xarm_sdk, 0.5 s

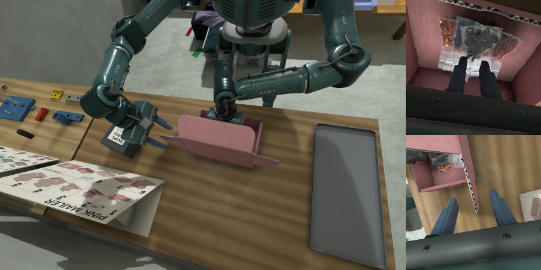R 599 -158 191, -9 39 -92, 100 -1 -10, 50. L 508 1 56, 22 1 -98, 3 100 2, 21. Base. Camera 781 97 702, -37 -25 -90, -27 95 -16
right.set_servo_cartesian([598.9, -158.1, 190.8, -173.8, -22.6, 86.9])
right.set_gripper_position(383)
left.set_servo_cartesian([507.9, 0.8, 55.6, 179.1, 12.4, 178.3])
left.set_gripper_position(160)
base.move(0.0, 0.0, 0.0)

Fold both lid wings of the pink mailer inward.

right.set_servo_cartesian([598.6, -158.3, 190.6, -173.9, -22.6, 86.9])
left.set_servo_cartesian([503.6, 55.8, 140.2, 181.4, 13.6, 165.9])
left.set_gripper_position(396)
base.move(0.1, 0.0, 0.0)
